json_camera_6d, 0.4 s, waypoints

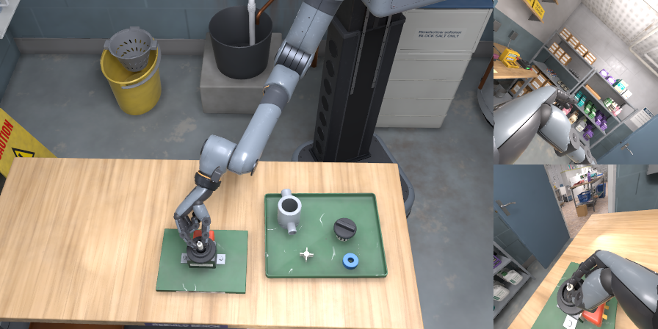R -116 186 1263, 28 95 12, -96 27 10, 0, tips 18 35 123, 24 57 124, 6 45 64, -14 43 56. L 619 -149 981, -81 54 -21, -57 -65 51, 96, tips 17 13 122, 29 -106 123, 6 -107 125, -18 -107 121. Base. Camera 1222, -2 -58 -81
{"right": {"position": [-0.116, 0.186, 1.263], "rotation": [-0.062, 0.145, -0.987, -0.958, 0.269, 0.099], "gripper": 0.000, "thumb": [0.018, 0.035, 0.123], "index": [0.024, 0.057, 0.124], "middle": [0.006, 0.045, 0.064], "ring": [-0.014, 0.043, 0.056]}, "left": {"position": [0.619, -0.149, 0.981], "rotation": [-0.137, -0.531, -0.836, -0.566, -0.650, 0.506], "gripper": 0.096, "thumb": [0.017, 0.013, 0.122], "index": [0.029, -0.106, 0.123], "middle": [0.006, -0.107, 0.125], "ring": [-0.018, -0.107, 0.121]}, "base": [0.000, 0.000, 0.000]}

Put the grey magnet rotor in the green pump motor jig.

{"right": {"position": [-0.116, 0.191, 1.270], "rotation": [-0.062, 0.146, -0.987, -0.958, 0.268, 0.100], "gripper": 0.000, "thumb": [0.021, 0.046, 0.119], "index": [0.023, 0.046, 0.119], "middle": [0.006, 0.045, 0.064], "ring": [-0.013, 0.043, 0.056]}, "left": {"position": [0.619, -0.149, 0.981], "rotation": [-0.137, -0.532, -0.836, -0.566, -0.650, 0.507], "gripper": 0.096, "thumb": [0.017, 0.013, 0.122], "index": [0.029, -0.106, 0.124], "middle": [0.006, -0.107, 0.125], "ring": [-0.018, -0.107, 0.121]}, "base": [0.000, 0.000, -0.001]}
